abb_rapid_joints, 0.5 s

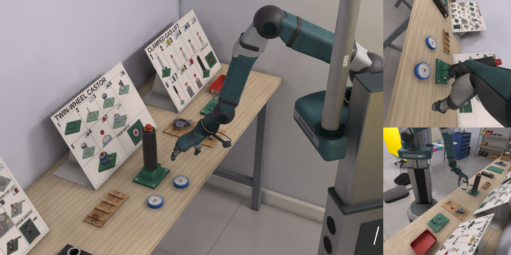R joints -68 58 107 -28 -35, 277 523 84, 39 4 -92, -10 100 0, 48, tips 15 4 125, 15 89 126, 6 44 74. Torso joints 782. Base. Camera -1292 923 1374, 78 -21 -59, -27 -96 -1
MoveAbsJ [-68.1,57.8,107.3,-28.0,-35.1], vmax, fine, tool0;
g_MoveTo 47.9;
Set_thumb [14.9,3.6,124.7];
Set_index [14.8,89.4,125.7];
Set_middle [6.4,43.5,73.8];
Set_torso [782.3];
Set_base [0.0,0.0,0.0];

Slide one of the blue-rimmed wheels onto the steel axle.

MoveAbsJ [-73.6,61.6,103.0,-27.4,-35.1], vmax, fine, tool0;
g_MoveTo 48.0;
Set_thumb [14.9,3.7,124.8];
Set_index [14.6,89.5,125.7];
Set_middle [6.4,43.6,73.5];
